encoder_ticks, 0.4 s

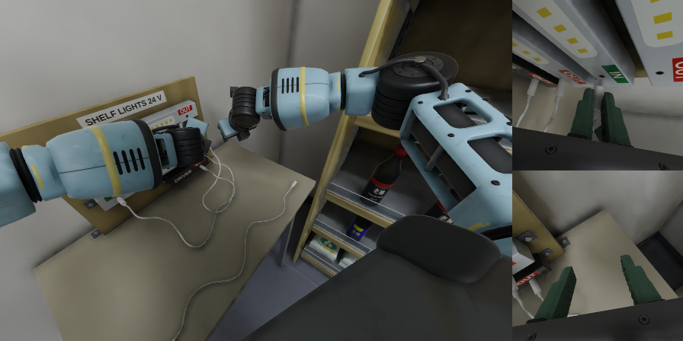R joints 131 34 -115 85 64 -53 -119, 712 -227 154, 66 -5 -75, 3 -99 10, 55. L joints 126 -2 -112 71 39 -50 -28, 702 -104 184, 85 -24 -47, 27 -56 78, 10. Torso joints 409. Base. Camera 186 -38 500, 65 -34 -68, -47 -88 0
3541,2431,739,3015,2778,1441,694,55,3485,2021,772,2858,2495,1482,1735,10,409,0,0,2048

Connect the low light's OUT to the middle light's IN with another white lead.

3540,2429,739,3010,2780,1443,691,55,3475,2022,772,2820,2507,1509,1709,0,409,0,0,2048
